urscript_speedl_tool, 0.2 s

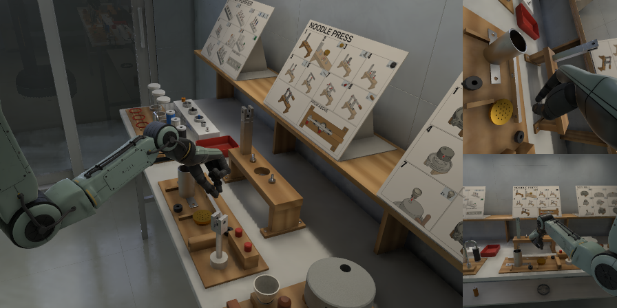R -29 648 948, 43 89 -17, 43 -3 90, 0, tips 20 43 149, 22 68 150, 8 52 89, -14 48 80. Camera 746, 1 49 87, 100 -2 0

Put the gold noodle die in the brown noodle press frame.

speedl(in_tool([0.000, 0.000, 0.000, 0.00, 0.00, 0.00]), a=5)
rq_move(254)
set_thumb([0.000, 0.009, 0.000])
set_index([0.003, -0.014, 0.001])
set_middle([0.000, 0.000, 0.000])
set_ring([0.000, 0.000, 0.000])
